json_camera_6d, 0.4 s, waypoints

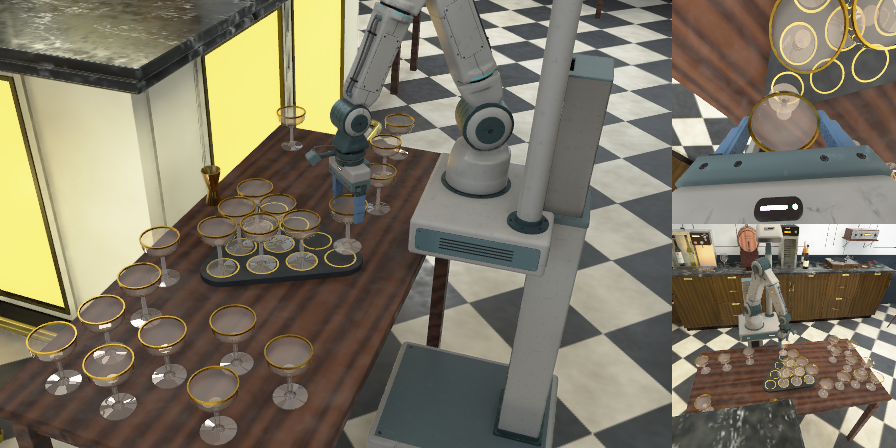R 28 -37 1647, -2 85 53, -46 -48 75, 87. Base. Camera 1015, 1 -84 -54
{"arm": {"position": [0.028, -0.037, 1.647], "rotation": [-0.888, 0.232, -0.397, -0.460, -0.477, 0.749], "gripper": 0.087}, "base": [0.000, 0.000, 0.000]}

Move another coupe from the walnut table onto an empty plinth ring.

{"arm": {"position": [-0.048, -0.101, 1.751], "rotation": [-0.896, 0.226, -0.382, -0.443, -0.490, 0.751], "gripper": 0.082}, "base": [0.000, 0.000, 0.000]}
